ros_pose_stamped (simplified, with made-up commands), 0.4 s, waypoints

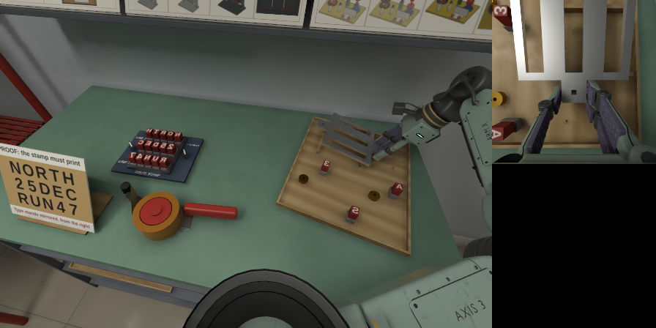R 770 -274 851, 9 37 -93, 97 -23 1, 35. Base. Head 12 49. Camera 233 16 1334, 63 14 -76, 21 -98 0
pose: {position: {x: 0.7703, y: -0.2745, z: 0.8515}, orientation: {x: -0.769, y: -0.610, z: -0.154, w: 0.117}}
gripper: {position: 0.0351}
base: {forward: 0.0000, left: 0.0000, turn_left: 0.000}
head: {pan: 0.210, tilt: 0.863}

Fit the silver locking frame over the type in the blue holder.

pose: {position: {x: 0.7083, y: -0.2078, z: 0.8746}, orientation: {x: -0.754, y: -0.630, z: -0.142, w: 0.119}}
gripper: {position: 0.0270}
base: {forward: -0.0001, left: 0.0000, turn_left: 0.000}
